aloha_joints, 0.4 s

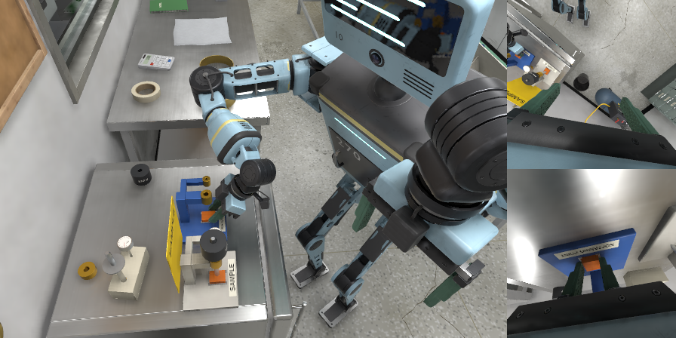R joints 111 32 -103 121 -133 97 -60, 491 -159 35, 52 -27 -81, 47 88 0, 29. L joints 3 146 48 77 -41 107 -150, 450 290 461, 0 0 -100, 0 100 0, 110. Torso joints 416. Base. Camera 722 354 851, -39 -54 -75, -83 55 3
[0.050, 2.556, 0.839, 1.345, -0.715, 1.863, -2.616, 1.00, 1.936, 0.554, -1.795, 2.108, -2.315, 1.691, -1.048, 0.26, 0.416, 0.000, 0.000, 0.000]

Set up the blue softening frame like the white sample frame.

[0.050, 2.556, 0.839, 1.345, -0.715, 1.863, -2.616, 1.00, 1.937, 0.550, -1.795, 2.104, -2.308, 1.695, -1.052, 0.43, 0.416, 0.000, 0.000, 0.000]
